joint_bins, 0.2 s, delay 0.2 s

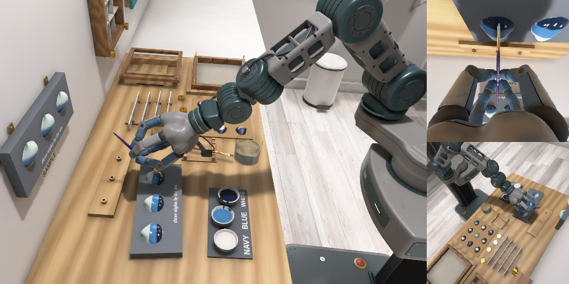R joints 60 -81 42 99 11 -15 -36, 743 23 109, 81 12 -57, 29 77 57, 11, tips 0 -15 157, 15 0 156, 0 16 156, -16 0 156. Torso joints 574. Base. Camera 563 620 670, 1 -77 -64, -99 -7 8

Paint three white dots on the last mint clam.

130 131 128 128 124 127 124 0 128 128 128 128 128 128 128 128 128 128 128 128 128 128 128 128
